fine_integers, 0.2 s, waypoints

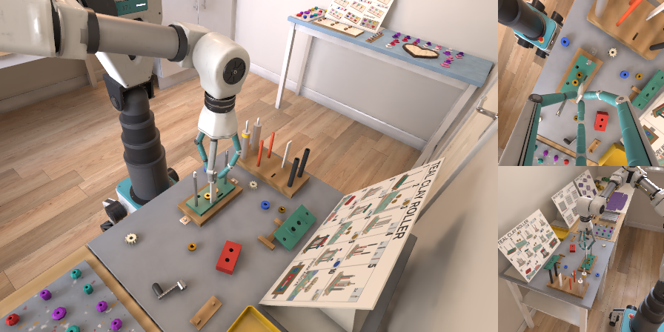R 495 -98 129, -3 -1 -100, 100 2 -3, 13, tips 0 -15 200, 10 6 199, -10 6 200. Base. Camera 835 -450 637, -41 60 -69, 76 64 10
49534,-9760,12861,-21926,-22276,503,1301,0,-1531,20012,1001,617,19941,-1001,597,19991,0,0,0

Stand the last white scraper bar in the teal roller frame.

49534,-9766,12862,-21926,-22274,502,1999,0,-1659,19911,1423,794,19943,-1424,773,19994,11,1,0
